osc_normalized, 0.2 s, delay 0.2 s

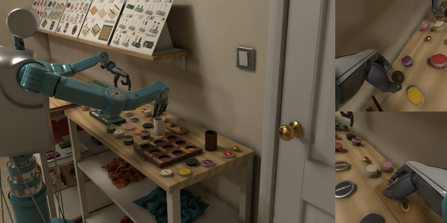R 656 -150 32, -17 35 -92, 90 44 0, 11, tips 15 29 124, 16 65 125, 7 43 75. L 664 240 85, -6 -14 -99, -90 43 0, 35, tips 14 -13 124, 15 -81 126, 6 -44 74. Base. Camera -211 -1596 656, 51 79 -34, 83 -55 -4

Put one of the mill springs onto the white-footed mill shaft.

[0.003, -0.002, -0.001, 0.000, 0.000, 0.000, 0.96, 0.001, 0.010, 0.000, 0.000, -0.018, -0.002, 0.000, 0.000, 0.000, 0.000, 0.000, 0.000, 0.000, 0.000, 0.000, 0.28, 0.000, 0.000, 0.000, 0.000, 0.000, 0.000, 0.000, 0.000, 0.000, 0.000, 0.000, 0.000]
